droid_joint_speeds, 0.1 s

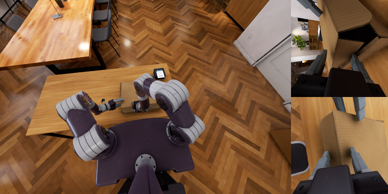R joints -34 47 61 79 -10 -43 -53, 361 46 141, 40 41 -82, 89 1 45, 57. L joints 28 79 46 52 -91 -63 -87, 436 165 114, 43 -78 -46, -22 40 -89, 67. Torso joints 949. Base. Camera 2 -7 1005, 45 -7 -89, -14 -99 0

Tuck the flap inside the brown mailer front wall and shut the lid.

[-0.12, 0.08, 0.06, -0.10, 0.36, -0.18, -0.30, 0.40, 0.00, 0.00, 0.00, 0.00, 0.00, 0.00, 0.00, 0.27, 0.000, 0.000, 0.000, 0.00]
